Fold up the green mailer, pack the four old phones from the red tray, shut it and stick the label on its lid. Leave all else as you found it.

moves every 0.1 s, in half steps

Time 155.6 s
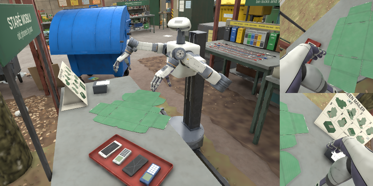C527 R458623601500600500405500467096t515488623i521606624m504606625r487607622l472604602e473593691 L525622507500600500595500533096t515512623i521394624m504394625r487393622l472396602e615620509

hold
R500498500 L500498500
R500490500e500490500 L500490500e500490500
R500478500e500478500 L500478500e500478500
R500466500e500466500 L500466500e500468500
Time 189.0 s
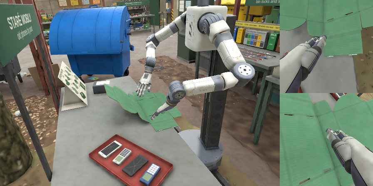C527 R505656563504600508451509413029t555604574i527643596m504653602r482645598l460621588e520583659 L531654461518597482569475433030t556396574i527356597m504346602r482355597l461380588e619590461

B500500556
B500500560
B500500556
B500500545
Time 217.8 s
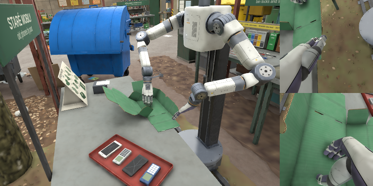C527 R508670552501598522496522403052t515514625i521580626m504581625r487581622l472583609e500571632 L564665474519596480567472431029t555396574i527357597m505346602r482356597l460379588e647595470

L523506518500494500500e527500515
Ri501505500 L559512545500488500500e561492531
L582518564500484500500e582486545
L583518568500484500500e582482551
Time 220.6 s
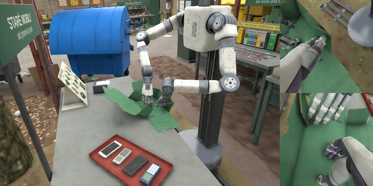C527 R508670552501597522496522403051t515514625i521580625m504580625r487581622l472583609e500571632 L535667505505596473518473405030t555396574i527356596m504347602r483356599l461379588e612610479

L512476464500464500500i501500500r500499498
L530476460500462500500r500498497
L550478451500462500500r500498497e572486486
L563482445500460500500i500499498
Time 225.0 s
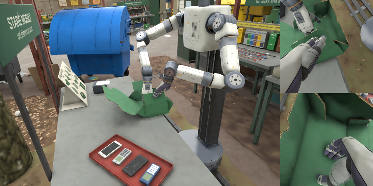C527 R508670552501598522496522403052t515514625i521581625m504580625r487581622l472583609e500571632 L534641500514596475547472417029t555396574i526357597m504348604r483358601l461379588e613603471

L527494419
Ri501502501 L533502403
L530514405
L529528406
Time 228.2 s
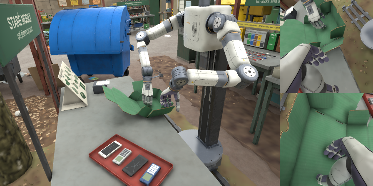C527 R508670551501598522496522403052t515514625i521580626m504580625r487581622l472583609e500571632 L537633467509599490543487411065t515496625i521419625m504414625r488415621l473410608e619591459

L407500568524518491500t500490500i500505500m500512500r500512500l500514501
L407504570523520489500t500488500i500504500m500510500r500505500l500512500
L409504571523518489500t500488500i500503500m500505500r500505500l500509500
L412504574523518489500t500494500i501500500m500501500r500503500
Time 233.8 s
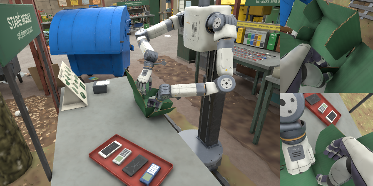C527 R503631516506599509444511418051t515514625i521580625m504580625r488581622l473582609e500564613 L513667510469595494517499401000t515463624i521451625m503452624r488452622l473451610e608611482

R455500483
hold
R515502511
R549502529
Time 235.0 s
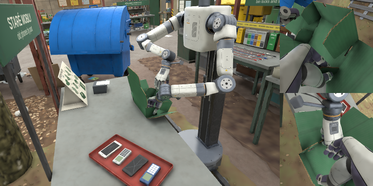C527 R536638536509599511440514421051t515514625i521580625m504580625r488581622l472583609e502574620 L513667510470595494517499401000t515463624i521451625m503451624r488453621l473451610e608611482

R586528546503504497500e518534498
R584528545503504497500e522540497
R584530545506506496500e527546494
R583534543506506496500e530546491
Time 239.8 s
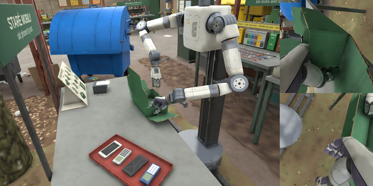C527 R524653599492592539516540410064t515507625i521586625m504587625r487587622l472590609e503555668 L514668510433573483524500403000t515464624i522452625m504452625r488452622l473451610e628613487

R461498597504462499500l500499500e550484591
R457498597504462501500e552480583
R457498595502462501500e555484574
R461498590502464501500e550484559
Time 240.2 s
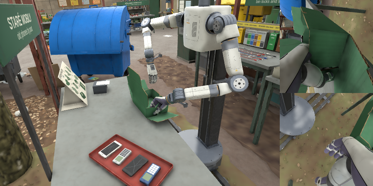C527 R516653617483591538537541417064t515507625i521586625m504587625r487587622l473589609e515551687 L514668510433573483524500403000t515464624i522452625m504452625r488452622l473451610e628613487

R474500559502476501500
hold
R498500499
hold
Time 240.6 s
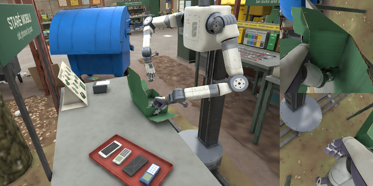C527 R511653627477591535548542423064t515507625i521586625m504587625r487587622l473589609e518549691 L514668510433573483524500403000t515464624i522452625m504452625r488452622l473451610e628614487

hold
R460506488489498490500
R419512477477496482500
R394512469468498481500
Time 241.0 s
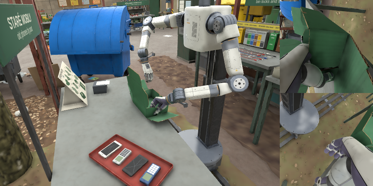C527 R504654625483595528552532421064t515507625i521586625m504587625r487587622l473589609e516550689 L514668510433573483524499403000t515464624i522452625m504452625r488452622l473451610e628614487

R399512468468500481500
R413508464468506483500
R426504458469512485500
R448496455475520487500
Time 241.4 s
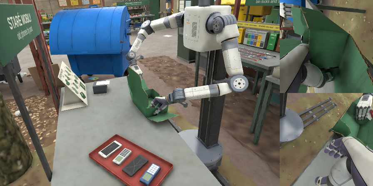C527 R487656618495600508552510415064t515507625i521586625m504587625r487587622l473589609e513557682 L514668510433573483524499403000t515464624i522452625m504452625r488452622l473451610e628614487

R466488451480524491500
R491474451489516496500e491492490
R511460449496508499500e489478494
R519452449500502500500
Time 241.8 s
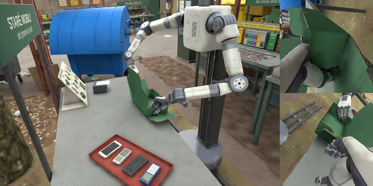C527 R482652607501600496541496409064t515507625i521586625m504587625r487587622l473589609e511557680 L514668510433573483524499403000t515464624i522452625m504452625r488452622l473451610e628613487

R521454450
R522460446 Li497516492m501506496r501504497
R525468443
R524474441e479484474
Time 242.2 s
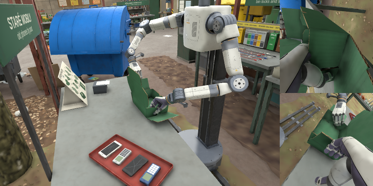C527 R488642594501600497540497408064t515507625i521586625m504587625r487587622l473589609e508554678 L514668510433573483524499403000t515464624i521452625m504452624r488453621l473451610e628613487

R525482439 Li498515493m501506497r500503498
R526490435
R527500437
R516502459 Lt504474489i498516492m500505497
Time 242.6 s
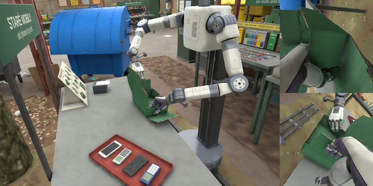C527 R493639583501600497540497408064t515507625i521586625m504587625r487587622l473589609e504553670 L514668510433573483524499403000t515464624i521452625m505452625r488452621l473451610e628614487

R506502481
hold
hold
R500500500 Li499515493r501502499
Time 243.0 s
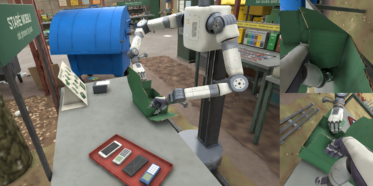C527 R494640579501600497540496408064t515507625i521586625m504586625r487587622l473589609e503553669 L514668510433573483524499403000t515464624i520452625m505452624r488453621l473451610e628614487

hold
R502502494
R510508472
R517518449500498500500m500502501e480506453
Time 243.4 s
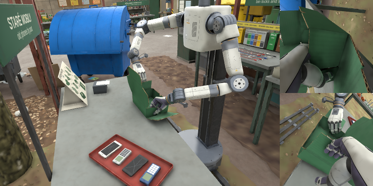C527 R495640577501600497540496408063t515507625i521586625m504585625r487587622l473589609e502553667 L514668510433573483524499403000t515464624i520451625m505451625r488452621l473451610e628614487

R523530438
R522542442
R516556459
R510564476m500503500
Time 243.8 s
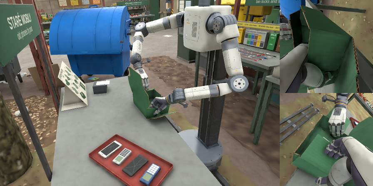C527 R500649566501600497541496409062t515507625i521585625m504585626r487587622l473589609e499559656 L514668510433573483525499403000t516463624i520450625m505452624r488453620l473451610e628614487

R503570497i499503500m499504500e507546479
R497570509i500501500m499506500e510542489 Li499517492r499500500
R496552513
R496534513t500504500m500500501r500495500l500494500
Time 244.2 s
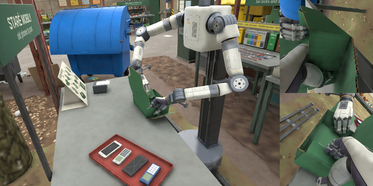C527 R500659564502600495541495409067t515507625i521589625m504591624r487587622l473589609e501566653 L514668510433573483525499403000t515463624i520450625m505452624r488453620l473451610e628614487

R494530513i500499500m500499501
R495532509t500504500m500499501r500499500l500495500
R494534506t500504500m500499501r500501500l500495500
R494536506m500499501r500501500l500495500
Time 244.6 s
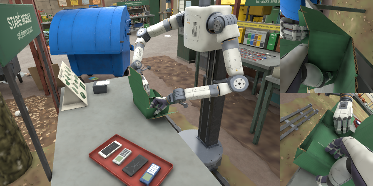C527 R500660564502600492541492409066t515512625i521591625m504594624r487587621l473582609e502569654 L514668510433572483525499403000t515463624i520450625m505452624r487453620l473451610e627614487

R494536506t500503500m500499501r500499500l500495500
R493536508t500503500r500499500l500495500
R492536512514498503500t500503500m500499501l500495500
R492540516518494504500t500503500l500495500
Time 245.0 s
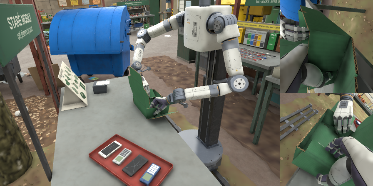C527 R499661563502600492542492410064t515515625i521593624m504596624r488589621l473575609e502570652 L514668510433572483525499403000t515463624i520450625m505452624r487453620l473451610e627614487

R492544518519492506500t500503500l500495500
R493548521519492506500t500503500m500498501r500498501l500495500
R492550523521494505500i500494502m500499501r500498501l499500500
R493552527523494506500t500502500m500499501l500501500
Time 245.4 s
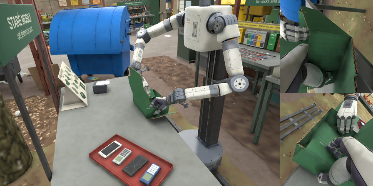C527 R499662563499600495547496412064t515518625i521597623m504597624r487591621l473571609e501569650 L514668509433572483525500403000t515463624i520450625m505452624r487453621l473451610e627614487

R492554529521492505500t500503500
R494554530522490503500i500493502r500498501
R496554530522490503500i500492502m500497501l499500500
R496554530523490506500t500502499i501492502m501497501
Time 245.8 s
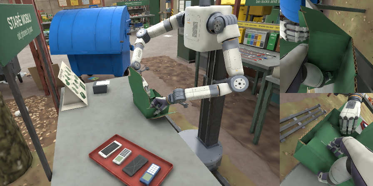C527 R498662563498600497552498415065t515521625i520602623m503601624r487594620l473573609e501569649 L514668510433572483525500403000t515463624i520450625m505452624r487453621l473451610e627614487

R497556533523490506500t500502500m501497502r501497501
R497556533523490506500
R500556532524492504500m501496502r501497501
Rt500501500i502489503m501496502
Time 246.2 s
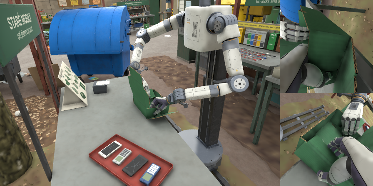C527 R497662564496600497556499417066t515523625i519604622m502603623r486596620l473573609e501569648 L514668509433572483525500403000t515463624i520450625m505452624r487453621l473451610e627614487

Rt500502500m502496502
Rm502496502
hold
Rt499501500
Rm502496502
Rt500501500
R500554532518496502500t500499500i502488504l500508501
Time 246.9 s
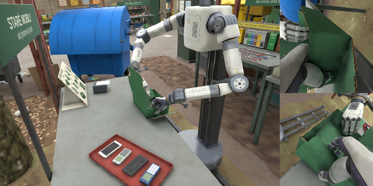C527 R497662564497600497556499417064t515525625i519605622m502604623r486596620l473574609e501569648 L514668509433572483525500403000t515463624i520450625m505452624r487453621l473451610e627614487

R500554532515496499500t501504499i502485504m502494502l500520499
R502554532513498498500 Lm500506497r501500500
R502550530513496498500i502484504r502496501
R502548530513496498500
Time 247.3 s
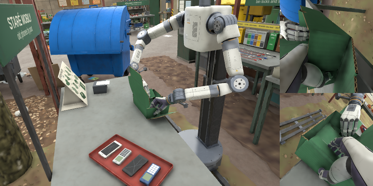C527 R497663564501600492556493418062t516529624i519606622m502605623r486598620l473592608e503572650 L514668510433573483525500403000t515463624i520450625m504452625r488452621l473451610e628614487

R501546528513496500500
R503546528511496499500
R501544528509496499500 Lm500507496r500499501
R501542528509496497500
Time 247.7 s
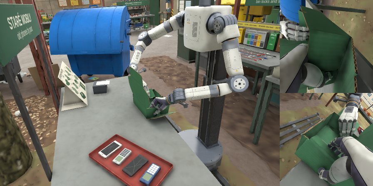C527 R497664565505599487556487418062t516529624i519607622m502605623r486599620l473592608e504575652 L514668510433573483524500403000t515463624i520451625m503452624r488452621l473451610e628614487

R501540528509496499500e501506492 Lm501507496r500501499
R502536526507496498500
R501536523507496498500
R501534522
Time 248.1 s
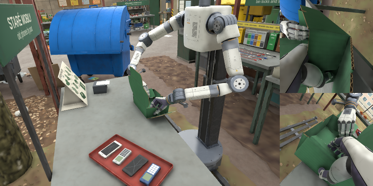C527 R497664566509598484556481419061t516529624i519606622m502605624r487598620l473592608e506578652 L514668510433573483524500403000t515463624i520451625m504452625r488452621l473451610e628614487

hold
hold
R502532520508496501500
R501532522504496499500
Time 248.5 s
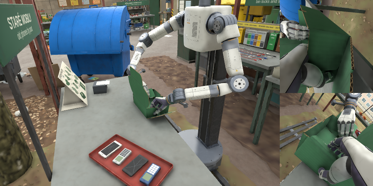C527 R497664566510598482555479419061t516529624i519606622m502605624r487598620l473592608e506578652 L514668510433573483524500403000t515463624i520451625m505452625r488452621l473451610e628614487

R501530522503496497500
R501528522503496497500
R500526519501496496500
R500526519501498498500
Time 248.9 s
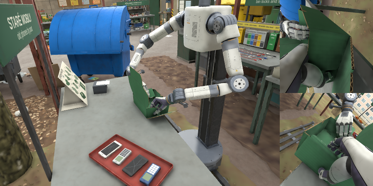C527 R497665566515596477555473421061t516528624i519605623m502604624r487598620l473592608e508581653 L514668510433573483524500403000t515463624i520451625m505451625r488452621l473451610e628614487

R500524519499498497500
R500522519499496496500
R500522519503496499500
hold
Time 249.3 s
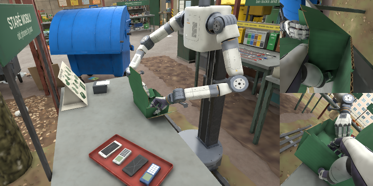C527 R497666566517595473554468422061t516528624i519605623m503604624r487598620l473592608e509584653 L514668510433573483524500403000t515463624i520451625m505451625r488451621l473451610e628614487

R499518516
hold
R501518515515498507500
R502518513521498511500
R502520513525496515500
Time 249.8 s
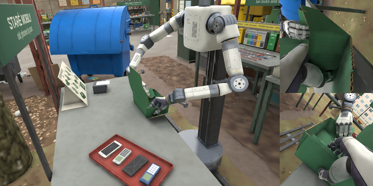C527 R497665566514596477555474420061t516528624i519605623m503604624r487598620l473592608e508581653 L514668510433573483524500403000t515463624i520451625m505451625r488451621l473451610e628614487

R502524511523496514500e481472487
R502526513518498508500e487482489
R501528515515498505500r500496501
hold
